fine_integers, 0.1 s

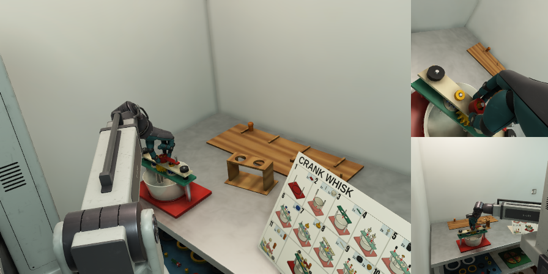R 379 497 1011, -1 -4 -100, 96 26 -2, 24, tips 15 29 122, 24 67 123, 6 68 123, -9 28 64, -18 31 56. Base. Camera -60 -632 1701, 42 78 -47, 84 -53 -11
37940,49695,101147,18939,24849,-526,2378,1461,2858,12234,2388,6653,12311,577,6818,12262,-856,2849,6444,-1779,3114,5612,0,0,0

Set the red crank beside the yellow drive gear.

37943,49700,101130,18938,24851,-532,2566,1464,2689,12230,2390,6902,12314,577,7069,12265,-771,2852,6389,-1668,3117,5611,4,-22,0
